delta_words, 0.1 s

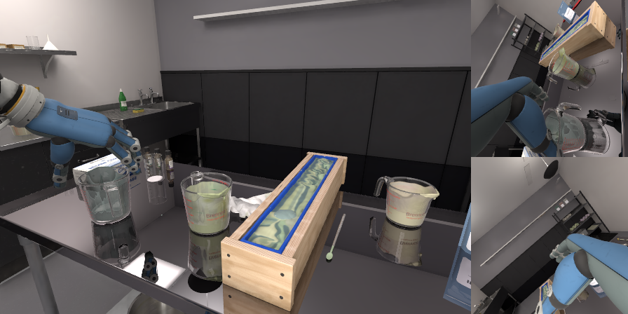R 309 -22 286, -45 26 86, 87 -11 49, 154, tips 26 -17 196, 37 167 198, 7 168 200, -22 168 194. L -367 262 663, -14 88 46, -91 6 -40, 154, tips 26 17 196, 37 -167 198, 7 -168 200, -22 -169 194. Camera 1315, -1 32 95, 100 2 0

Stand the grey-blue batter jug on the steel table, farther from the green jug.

R right 0 tipaway 0t500500500i500500500m500500500r500500500 L left 5 up 51 near 26 tipleft 1t500500500i500500500m500500500
